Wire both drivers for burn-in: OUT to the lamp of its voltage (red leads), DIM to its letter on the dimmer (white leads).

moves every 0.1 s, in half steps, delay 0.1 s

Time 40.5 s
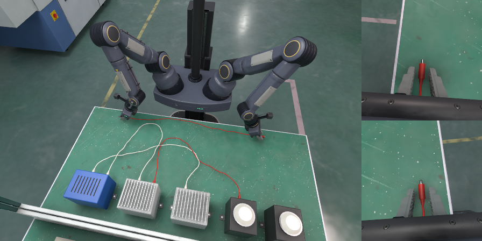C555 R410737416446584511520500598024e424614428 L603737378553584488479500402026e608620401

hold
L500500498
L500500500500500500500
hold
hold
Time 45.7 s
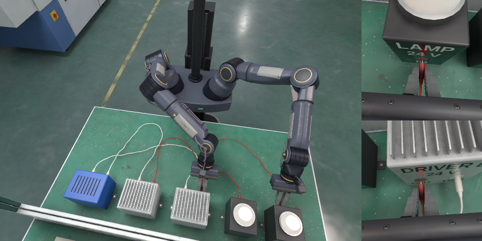C555 R517726305489584447402500519010e470646386 L597726289489584447402500520010e622647391

hold
hold
hold
R493496483496500502500 L497498484496500500500
R492496473494500501500 L494498473494500501500
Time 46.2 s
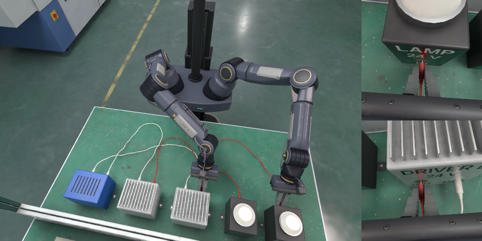C555 R516726305490584447402500519010e470647386 L597726289489584447402500520010e621648390

R491496469 L495498471494498501500
R491496471492500499500 L494496475
R492496475 L494496477492498499500
R494496477 L496496480
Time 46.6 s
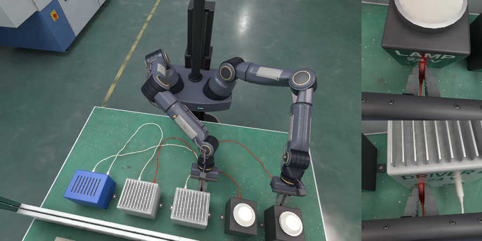C555 R516726303489584447402500519010e471648385 L597726287489584447402500519010e621649389

R497498492496500500500 L499498492496500500500
R498498504500500500500 L499498506500500500500
R499498508 L499498508
R497498506500500500500
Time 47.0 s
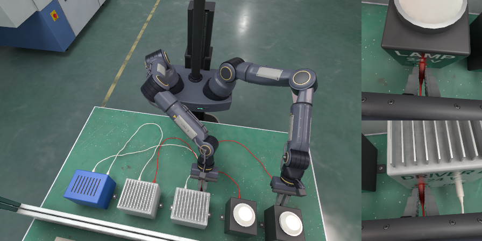C555 R516726303489584447402500519010e471647385 L597726287490584447402500519010e621647390

L499498506
hold
R497498506500500500516 L499498506502500500515
hold
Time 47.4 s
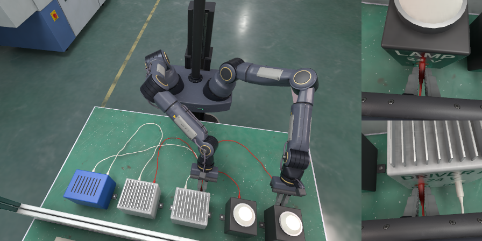C555 R516726303489584447402500519010e470646386 L597726287489584446402500519010e621647390

R497498506 L499498506
hold
hold
hold
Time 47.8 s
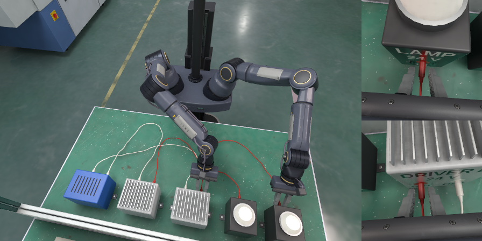C555 R516726304489584447402500519026e470646386 L597726288490584447402500519025e621647390

R500494504500500500524 L498494504498500500525
R502474518 L500474518
R507450535500498500500 L507450535500498500500
R513426555500486498500e468444525 L513426555500486500500
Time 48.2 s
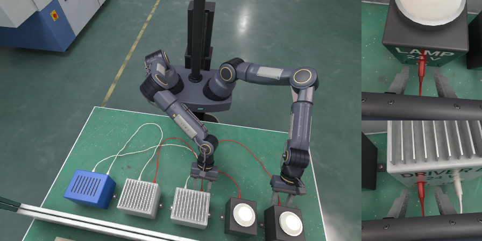C555 R517723306489584447402500519050e469642388 L598723290490584446402500519050e622643394

R516416570500470498500e449436534 L516414570500472500500
R517410580500460500500e440432543 L519408582500460500500
R519418582500458500500 L521418582502458500500
R518434568500466500500 L518434568500468500500
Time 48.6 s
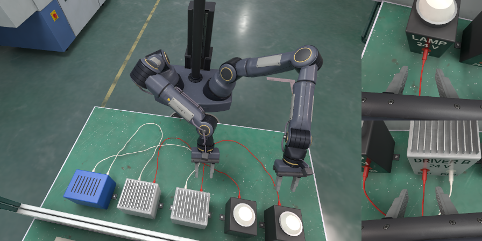C555 R520706320501584446400500498050e458628396 L601706304501584445400500498050e616622408

R510458549502480500500 L510456547500480500500
R506478525502490500500 L506478525
R501492510 L501492510
hold
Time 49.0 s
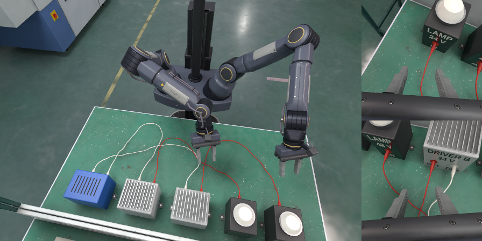C555 R522698328508584447401500485050e455624400 L604698312508584446401500485050e613616414

hold
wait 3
R500496502
hold
hold
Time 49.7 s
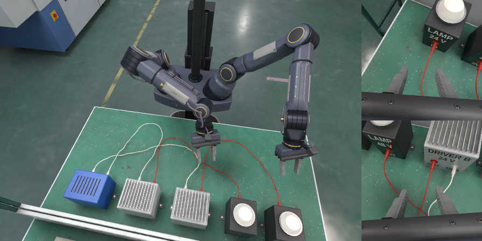C555 R522698328508584447401500485050e455624400 L604698312508584446401500486050e613616414

hold
hold
hold
hold
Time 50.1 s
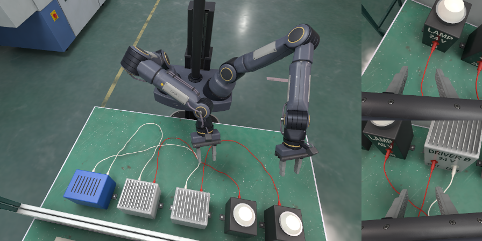C555 R523698328508584447401500485050e455624400 L604698312508584446401500486050e613616414

hold
hold
hold
hold
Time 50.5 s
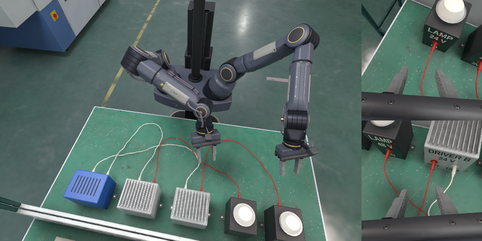C555 R522698328508584447401500485050e455624400 L604698312508584446401500486050e613616414

done
